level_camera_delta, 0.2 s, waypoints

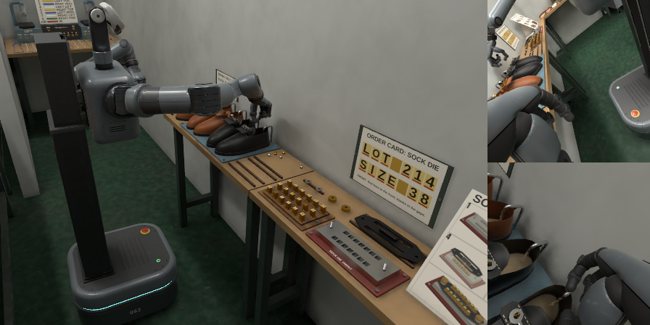R 84 598 1471, 0 100 0, 58 0 82, 12, tips 17 27 107, 26 66 109, 6 44 75, -13 40 66. L -528 609 1832, 2 100 1, -64 1 77, 45, tips 17 -4 124, 27 -88 125, 6 -44 75, -13 -40 66. Base. Camera 1485, 2 48 88, 100 -3 0

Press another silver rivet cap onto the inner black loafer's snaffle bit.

R533512461500500500501t500500500i500499500m500499500r500500500 L500500500500500500499t500500500i500500500m500500500r500500500 B500500500
